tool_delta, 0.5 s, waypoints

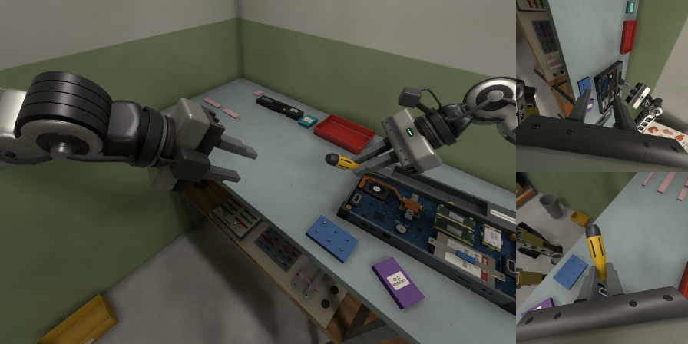R 211 315 318, -65 75 11, 0 -15 99, 16. L -29 240 245, 70 63 34, 57 -78 27, 40. Base. Camera 1308, 0 72 69, 100 0 0

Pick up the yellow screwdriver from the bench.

R627470573525525476484 L499502506499502498500
